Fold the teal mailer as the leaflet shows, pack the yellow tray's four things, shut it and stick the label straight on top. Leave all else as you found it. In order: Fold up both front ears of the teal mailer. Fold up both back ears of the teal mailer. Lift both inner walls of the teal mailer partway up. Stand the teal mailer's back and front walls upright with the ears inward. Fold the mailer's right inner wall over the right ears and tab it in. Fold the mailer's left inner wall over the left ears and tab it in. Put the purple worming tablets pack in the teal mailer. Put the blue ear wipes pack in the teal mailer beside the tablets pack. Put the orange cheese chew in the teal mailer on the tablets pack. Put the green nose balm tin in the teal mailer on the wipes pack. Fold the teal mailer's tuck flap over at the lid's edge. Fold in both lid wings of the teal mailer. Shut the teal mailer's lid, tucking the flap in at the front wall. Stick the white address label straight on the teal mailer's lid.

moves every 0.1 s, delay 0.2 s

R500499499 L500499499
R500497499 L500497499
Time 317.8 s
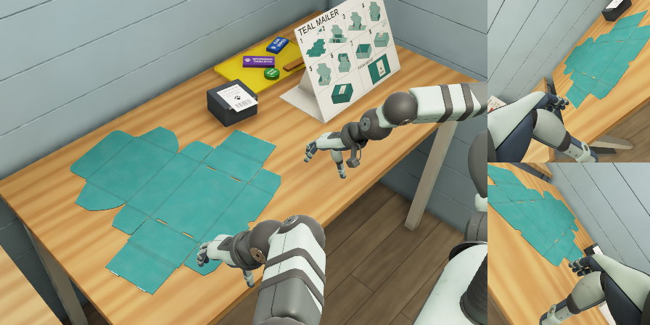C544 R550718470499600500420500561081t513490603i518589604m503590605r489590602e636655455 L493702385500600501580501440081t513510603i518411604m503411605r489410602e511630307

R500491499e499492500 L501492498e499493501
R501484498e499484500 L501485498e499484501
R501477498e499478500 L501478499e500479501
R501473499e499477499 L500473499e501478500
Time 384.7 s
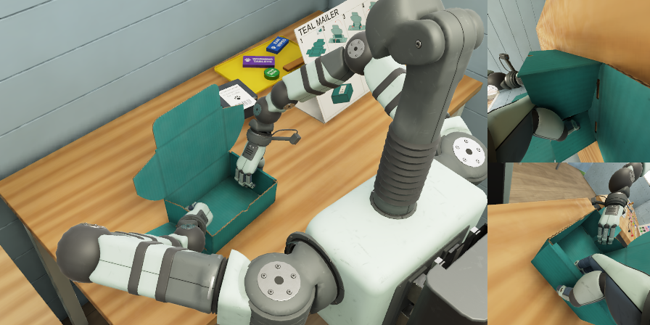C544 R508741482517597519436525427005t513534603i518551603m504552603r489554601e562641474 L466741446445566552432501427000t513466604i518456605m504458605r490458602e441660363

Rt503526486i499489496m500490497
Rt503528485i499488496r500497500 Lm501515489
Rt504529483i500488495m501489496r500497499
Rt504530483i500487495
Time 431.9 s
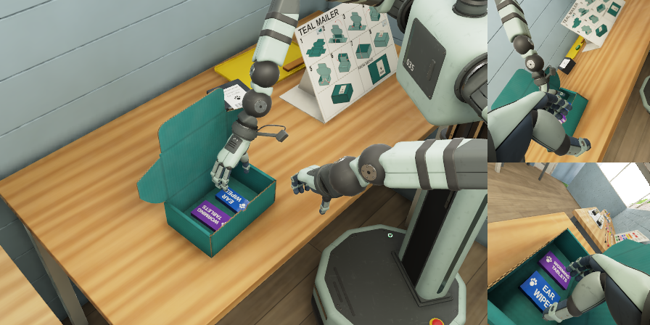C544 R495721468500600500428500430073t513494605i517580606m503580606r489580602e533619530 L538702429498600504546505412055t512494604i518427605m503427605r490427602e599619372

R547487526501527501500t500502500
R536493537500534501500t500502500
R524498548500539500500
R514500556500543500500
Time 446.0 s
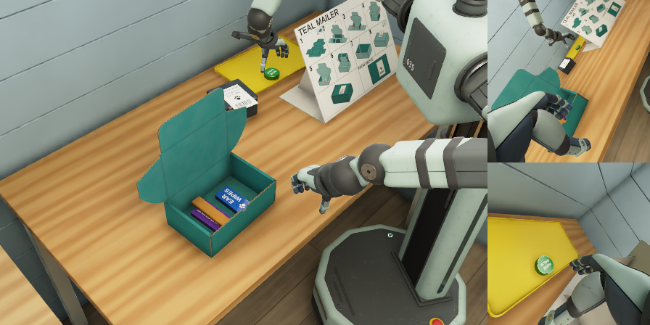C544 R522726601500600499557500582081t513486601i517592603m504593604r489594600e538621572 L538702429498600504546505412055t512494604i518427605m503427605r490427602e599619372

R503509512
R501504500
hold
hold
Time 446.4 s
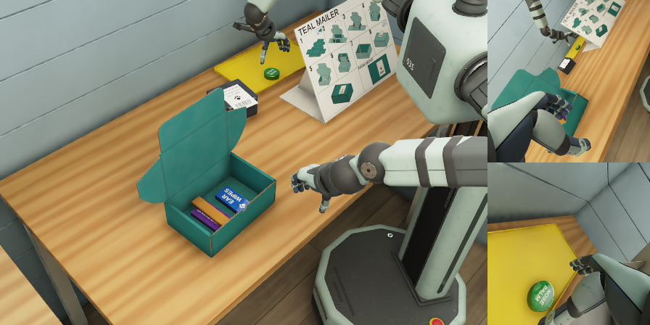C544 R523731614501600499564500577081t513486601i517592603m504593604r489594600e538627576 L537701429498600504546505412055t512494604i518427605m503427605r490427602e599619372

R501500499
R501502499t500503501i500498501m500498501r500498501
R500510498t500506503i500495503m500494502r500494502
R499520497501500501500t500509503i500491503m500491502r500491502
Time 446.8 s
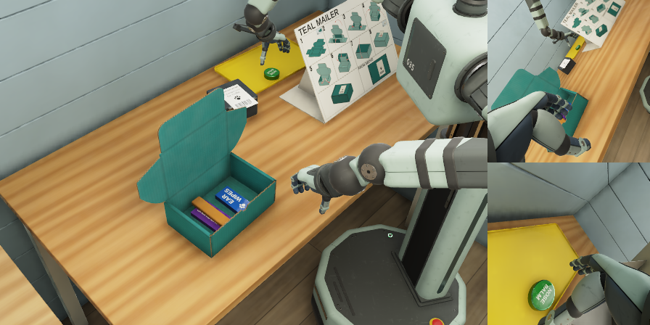C544 R523731614500600499564500577081t513486602i517592603m504593604r489593600e538627576 L538702429498600504546505412055t512494604i518427605m503427605r490427602e599619372

R498525496t500511502i500489502m500489501r500489501
R498525497t500511501i500489501m500489500r500489500
R500521498t500510501i500494499m500489500r500489500
R501516499t500507500m500489500r500489500
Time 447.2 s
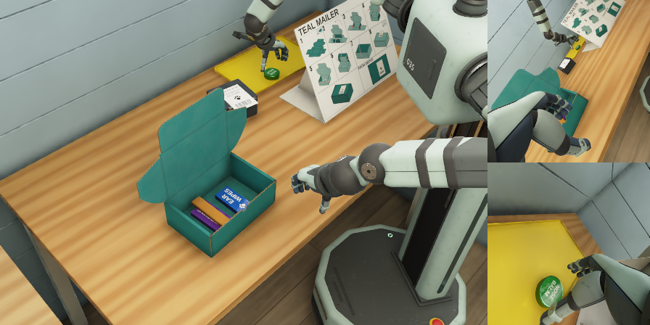C544 R522740613500600500564500577074t513495604i517580607m504583606r489583602e535636574 L537702429498600504546505412055t512494604i518427605m503427605r490427602e599619372

R501509500i501496499m500489500r500489500
R501504500t500503498i500493500m499495500r500495500
Rt500506499i500491500m499502500r500495500
Rt500504500i500497500m500504500
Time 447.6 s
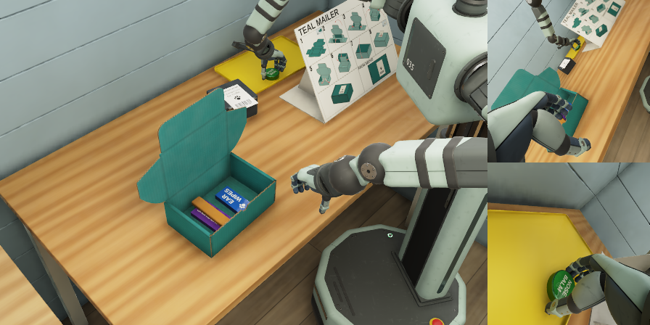C544 R522746613500600500564500577055t513504605i518574606m504570605r489570602e535640573 L538701429498600504546505412055t512494604i518427605m503427605r490427602e599619372

Rt499500500
Rt500506500i500497499m500496499r500497500
Rt501513499i500493499m500493499
Rt501518498i500490499m500492499
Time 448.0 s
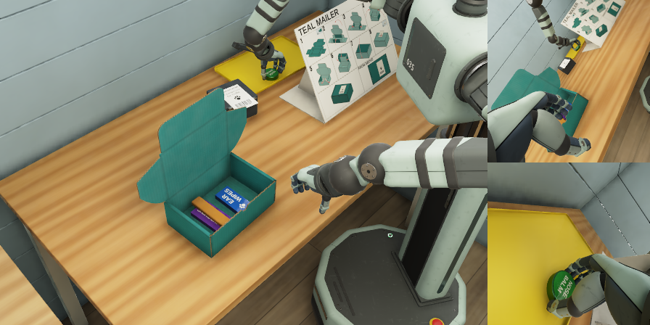C544 R522746612500600500564500577053t513506604i518570606m504573605r489566602e535640573 L537702429498600504546505412055t512494604i518427605m503427605r490427602e599619372

R501499499
R502499498t501518498i499488499m500492499r500498500
hold
Rr500498500
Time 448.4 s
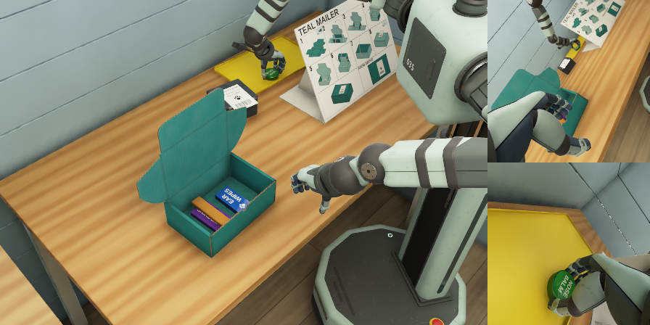C544 R522746612500600500564500577048t513509604i518569605m503569605r489565602e535640573 L537702429498600504546505412055t512494604i518427605m503427605r490427602e599619372

hold
hold
R500480499r500497499
R499461495500498500500
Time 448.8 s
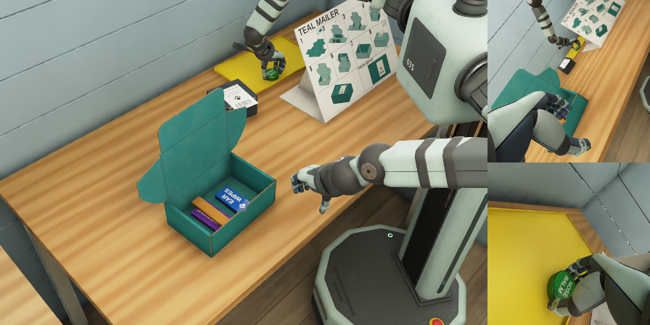C544 R522746612500600500564500577047t513508604i517568605m503569605r489563602e535640573 L537702429498600504546505412055t512494604i518427605m503427605r490427602e599619372

R497456482500493500500
R496462468501488500500
R492468455501483500500
R490473447500478500500
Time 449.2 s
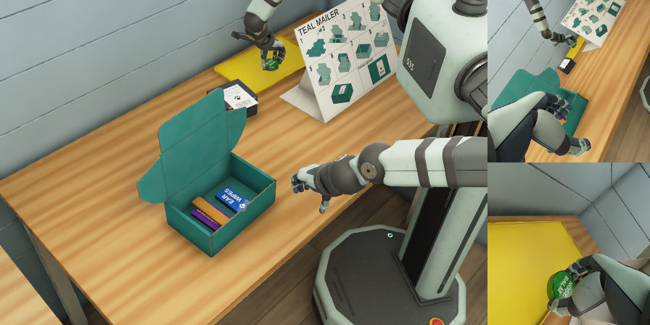C544 R520729602499600501554500584047t513508604i517568605m503568605r489562602e537624571 L538701429498600504546505412055t512494604i518427605m503427605r490427602e599619372

R491478445500474500500
R494482447500471500500e500480469
R497488446500464499500
R498493446499458499500
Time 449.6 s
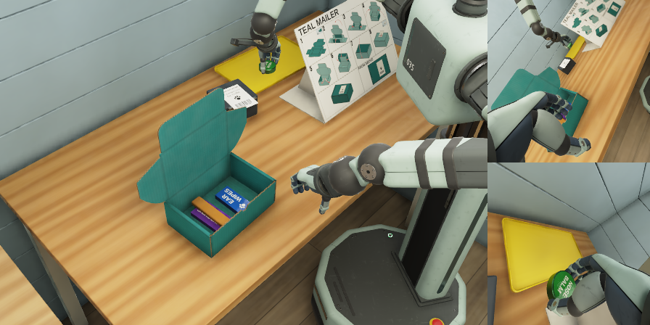C544 R516720578499600501516499599047t513508604i517568605m503568605r489562602e537612558 L537702429498600504546505412055t512494604i518427605m503427605r490427602e599619372

R499496447499455499500
R500497447499454500500
R501497448499455500500
R500497448499455500500
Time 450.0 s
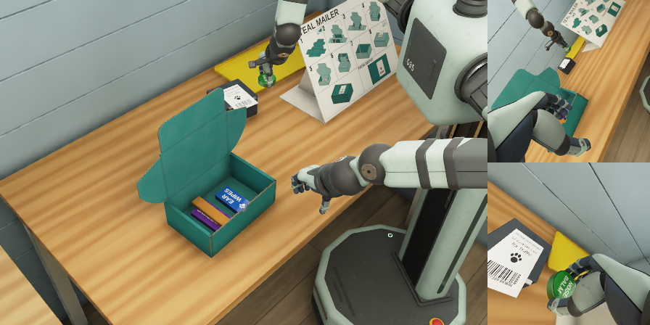C544 R516718558500600501458499591047t513508604i517568605m503568605r489562602e537607543 L538702429498600504546505412055t512494604i518427605m503427605r490427602e599619372

R500497449499455500500
R500498453499458500500e502497494
R501498471500474500500e500499501
R501499490500490500500e500500503
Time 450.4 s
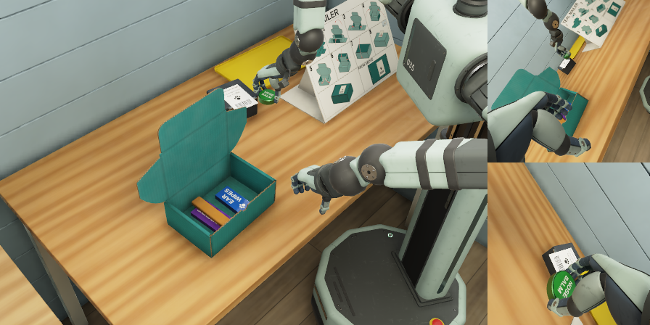C544 R516717536500600501411499547047t513508604i517568605m503568605r489562602e539605535 L538702429498600504546505412055t512494604i518427605m503427605r490427602e599619372

Rt499519498r500499500e500500503
hold
hold
hold
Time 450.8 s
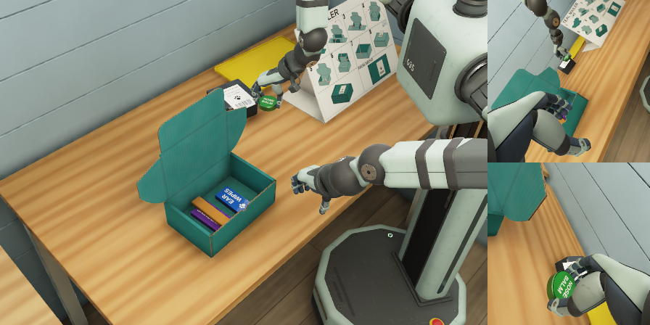C544 R516717533500600501408499538047t513508605i517568605m503568605r489562602e539605536 L537702429498600504546505412055t512494604i518427605m503427605r490427602e599619372

R501500502
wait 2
R500500501
hold
R501500501
B500502498
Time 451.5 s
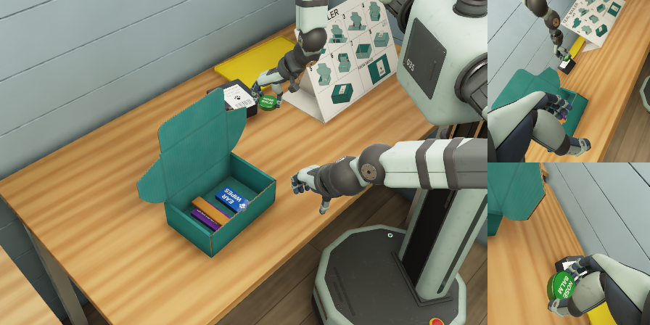C544 R515717533500600501408499539047t512508605i517568605m503568605r489562602e539605536 L538702429498600504546505412055t512494604i518427605m503427605r490427602e599619372

B501506493
B503513486
B504520479
Rt501519498 B505528472
B506534465
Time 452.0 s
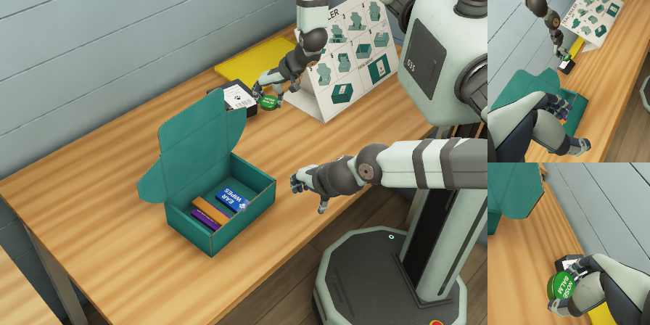C544 R517718533500600501409499542047t512508605i517568605m503568605r489562602e541605534 L535701428498600504543505410055t512494604i518427605m503427605r490427602e595619369

B508539458
B510544452
B511549448
B512554443
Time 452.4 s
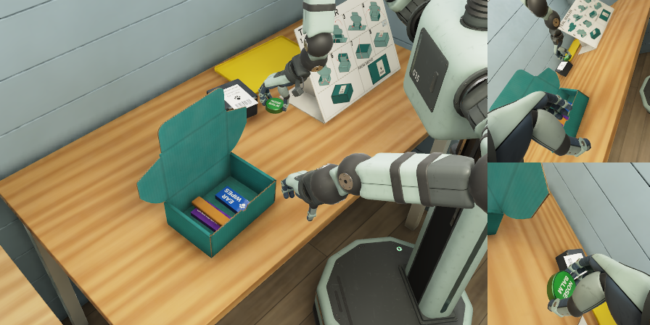C544 R522717530500600501414499551047t512508605i517568605m503568605r489562602e546605528 L529701423498600505534505406055t512494604i518427605m503427605r490427602e580619357

B512558439
B513560436
B514562433
B515564432
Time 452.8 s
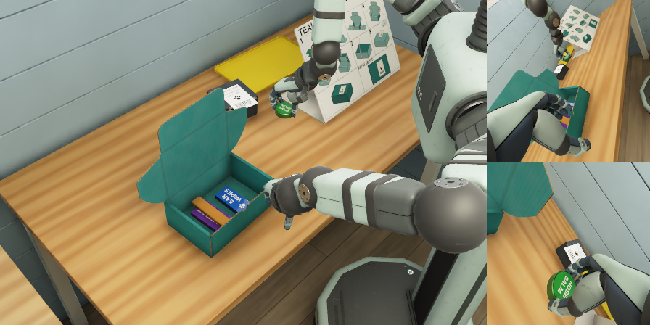C544 R530717523500600501426499567047t512508605i517568605m503568605r489562602e553605518 L516702417499600505514505401055t512494604i518427605m503427605r490427602e555619343

B515564431
B515564431
B515564432
Rt502519498 B514562434
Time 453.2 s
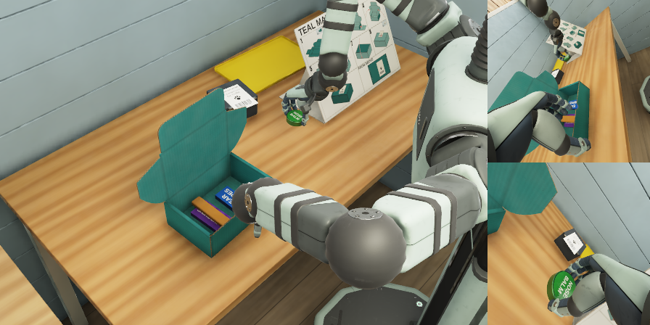C544 R537717515500600501441499581047t512508605i517568605m503568605r489562602e558605505 L501702414500600505493505400055t512494604i518427605m503427605r490427602e524619334

B514560436
B513556440
B512553443
B510549447
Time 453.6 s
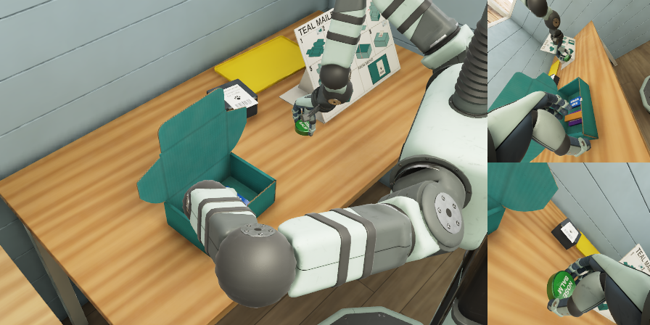C544 R541717506500600501456499590047t513508605i517568605m503568605r489562602e560605492 L488702413501600505477505403055t512494604i518427605m503427605r490427602e494619330

B509544453
B508538460
B507533465
B505526472
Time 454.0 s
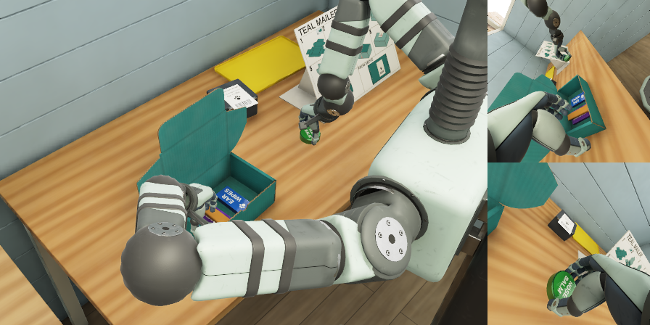C544 R543717499500600501470499595047t513508605i517568605m503568605r489562602e560605482 L477702415502600505462505408055t512494604i518427605m503427605r490427602e472619332

B504519479
B502513486
hold
hold
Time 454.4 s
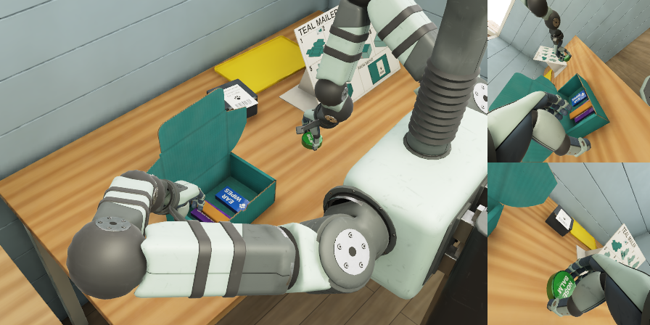C544 R544717495501600501478499597047t513508605i517568605m503568605r489562602e560605478 L472702417502600504455505411055t512494604i518427605m503427605r490427602e461619334

hold
hold
Rt500519498
hold
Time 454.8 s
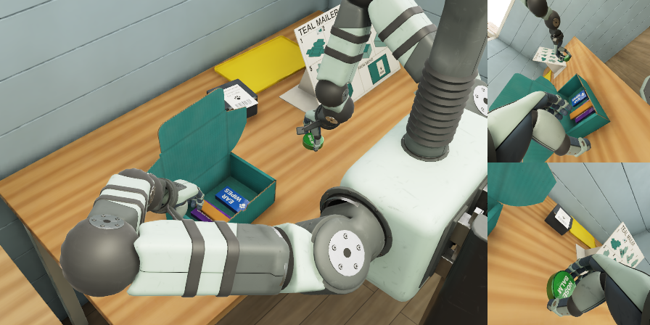C544 R545717495500600501478499598047t513508605i517568605m503568605r489562602e560605477 L472701417502600504455505411055t512494604i518427605m503427605r490427602e461619334

hold
hold
hold
R493500494500484500500 L496495500501488493500
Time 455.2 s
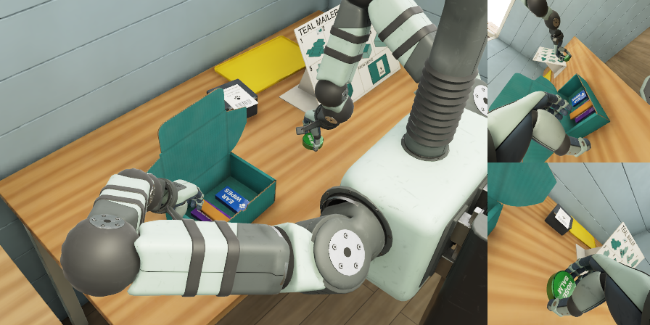C544 R544717495501600501478499598047t513508605i517568605m503568605r489562602e560605477 L471702417502600504455505411055t512494604i518427605m503427605r490427602e461619334

R485499489499468500500 L491491500502476486500
R482499487499463501500e537498523 L489490499502472484500
R483499486499463501500e536499520 L491490499501473484500
R483499487500463501500e536503520 L491491500501473484500
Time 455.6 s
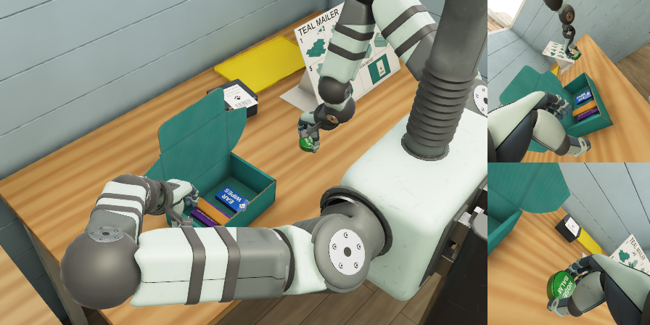C544 R540717492501600500451500587047t513508605i517568605m503568605r489562602e569604483 L469699417514599508477511403055t512494604i518427605m503427605r490427602e462623326

R481499488499462501500e535508520 L490491500502473484500
R480499487499460500500e529511517 L490491500502473484500
R477498486499457501500e518511512 L490491499502472484500
R475499484499456501500 L490491499501472484500
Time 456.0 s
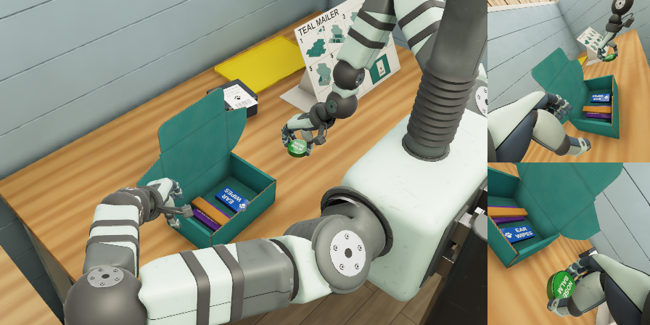C544 R532717487500600500412500548047t513508605i517568605m503568605r489562602e582606491 L465695417532592520520514403055t512494604i518427605m503427605r490427602e464629318

R474500483499457501500 L491491500500472483500
R473500484499461500500 L491492502499473482500
R472500485499466500500t499519497 L492493503498474481500
R467500484500470501500 L494493505496475480500
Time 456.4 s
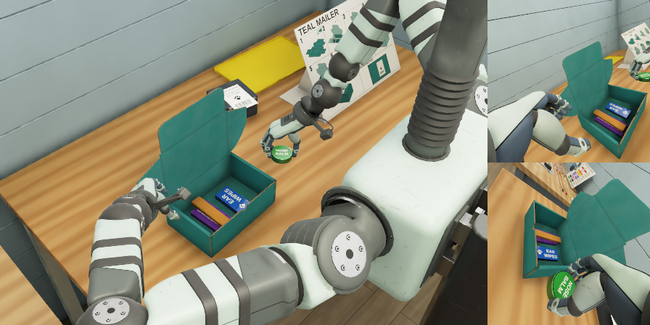C544 R521717481500600500401500487047t513508605i517568605m503568605r489562602e579610491 L461691418543582537560505420055t512494604i518427605m503427605r490427602e466631314

R461500482500471501500 L495493507495475480500
R460504481499473500500 L495494508494476479500
R462509482499475500500 L495495509493477478500
R472521487499482501500 L496496510492478477500
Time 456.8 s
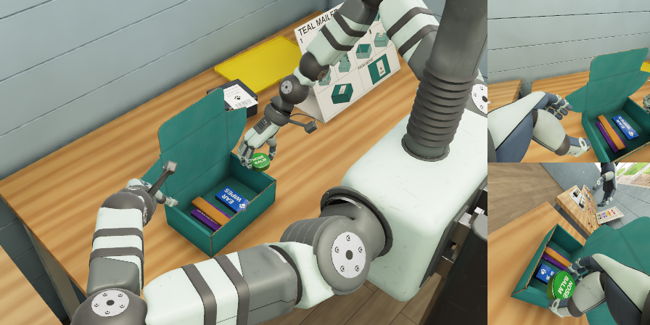C544 R505718474500600500417500444047t512508604i517568605m503568605r489562602e564615487 L458688421550571550583479447055t512494604i518427605m503427605r490427602e465626318

R484533492500489501500 L497496511492478476500
R494541497500495501500 L498495512492478476500
R500543499 L499495512492478476500
R502534500 L498495511492479476500
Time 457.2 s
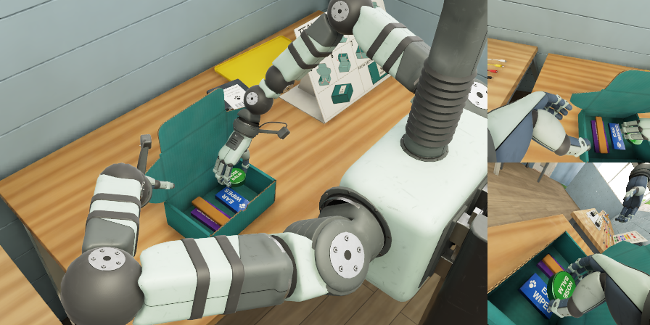C544 R494729468500600500433500425047t512508604i517568605m503568605r489562602e553630484 L455687425555558560581446479055t512494604i518427605m503427605r490427602e463619328

R502523500 L498495511491479476500
R501511500t501519498i500490499m501493499 L498495511491479476500
R501503500 L498496511492478476500
L498495511492478476500
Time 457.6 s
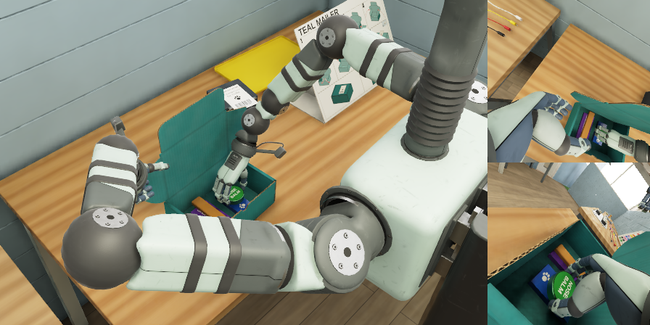C544 R494742469500600500434500425047t512508604i517568605m503568605r489562602e551639484 L454684431553546572554417514055t512494604i518427605m503427605r490427602e461616338

L498495511492479477500
R502499500 L499495511492479477500
L499495511492478476500
Rt502519498 L499495511492478476500
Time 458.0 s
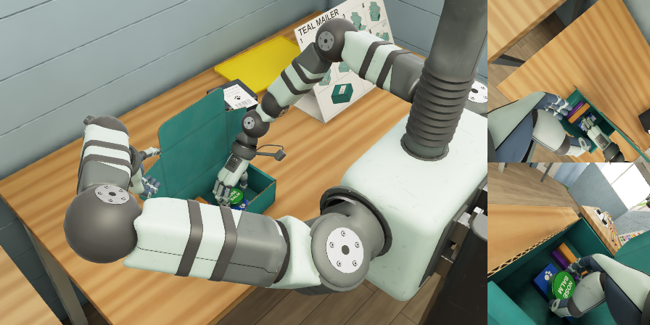C544 R494742469500600500434500425047t512508604i518568605m504568605r489562602e551639484 L452682437543538582514407535055t512494604i518427605m503427605r490427602e460617345

L498495512491479476500
L498495512491479476500
L499495511492479477500
L500496507495486485500
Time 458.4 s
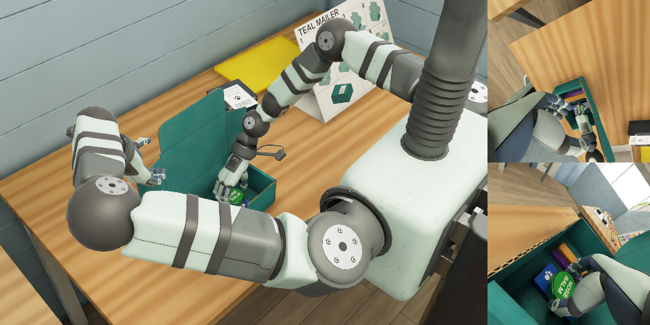C544 R494742469499600500434500425047t513508605i518568605m504568605r489562602e551639484 L450680441530535589473414543055t512494604i518427605m503427605r490427602e459620351

L501497502498494494500
L502499500500499499500
hold
Rt501516498i499491499m500494499
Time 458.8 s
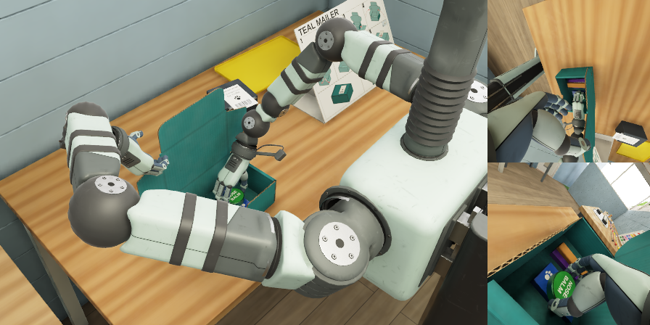C544 R494742469500600500433500425047t513508605i518568605m504568605r489562602e551639484 L449679444521536591451424542055t512494604i518427605m503427605r490427602e458623353

R501500500t500507500i500496500m500498500r500499500 L504500504
R501501500t500499500i500501500m500501500r500501500 L507502508
L508504511
R502500500i500501500m500501500r500502500 L508504511
